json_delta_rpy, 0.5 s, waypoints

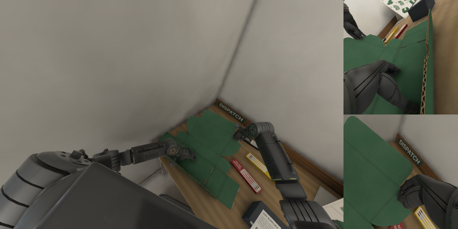R 571 -177 145, -28 23 -93, 94 -15 -32, 0, tips 15 46 98, 17 57 104, 3 56 104, -10 58 102, -24 60 92. L 393 46 13, -1 -4 -100, -45 89 -3, 81, tips 15 8 103, 18 -89 104, 2 -90 105, -11 -90 102, -24 -88 86. Base. Head 24 49. Camera 122 30 758, 59 26 -76, 40 -92 0

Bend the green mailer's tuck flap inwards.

{"right": {"position": {"x": 43.2, "y": -7.5, "z": 25.1}, "rotation": {"roll": 3.2, "pitch": 9.5, "yaw": -4.7}, "grip": 0.27, "thumb": {"thumb_x": -2.6, "thumb_y": -24.5, "thumb_z": 6.4}, "index": {"index_x": 1.0, "index_y": -0.8, "index_z": 1.3}, "middle": {"middle_x": 0.8, "middle_y": 0.4, "middle_z": 0.2}, "ring": {"ring_x": 0.0, "ring_y": -1.1, "ring_z": 0.0}, "little": {"little_x": 0.0, "little_y": -1.1, "little_z": 0.0}}, "left": {"position": {"x": -1.2, "y": 1.5, "z": -5.9}, "rotation": {"roll": 0.6, "pitch": 0.7, "yaw": -0.2}, "grip": 0.88, "thumb": {"thumb_x": -2.1, "thumb_y": -2.1, "thumb_z": -0.2}, "middle": {"middle_x": 0.6, "middle_y": 6.5, "middle_z": 1.6}}, "base": {"forward": -0.1, "left": -0.1, "turn_left": 0.0}}
